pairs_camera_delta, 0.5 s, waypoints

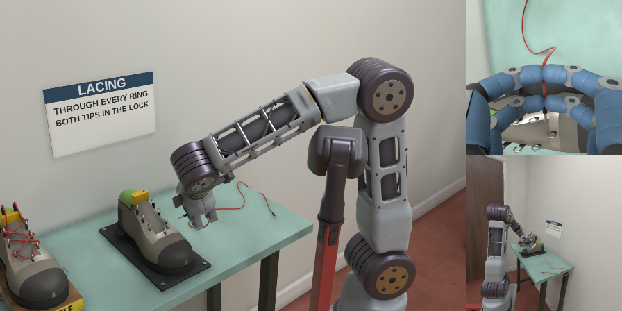R -87 131 1101, -6 43 90, 48 80 -36, 0, tips 19 -6 132, 18 5 132, -18 7 131, -18 -7 132. Base. Camera 697, 2 -91 -41

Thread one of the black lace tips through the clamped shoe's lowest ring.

position x=+17 y=-10 z=+22 rotation rx=-0.3 ry=+2.6 rz=+0.7 thumb thumb_x=+0 thumb_y=+8 thumb_z=-6 index index_x=+0 index_y=-13 index_z=-8 middle middle_x=+0 middle_y=-12 middle_z=-7 ring ring_x=+0 ring_y=+12 ring_z=-7 | base forward=+0 left=+0 turn_left=+2.3
